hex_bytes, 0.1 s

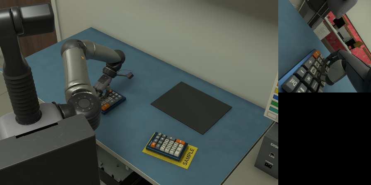R -155 959 1142, -9 99 -10, -64 -13 -76, 7, tips 14 26 87, 15 55 91, 5 36 62, -8 34 56. Base. Camera 1787, 1 62 78, 100 -1 0

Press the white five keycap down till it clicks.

800800800800800800E368067F5818800800800800800800800800800800800800
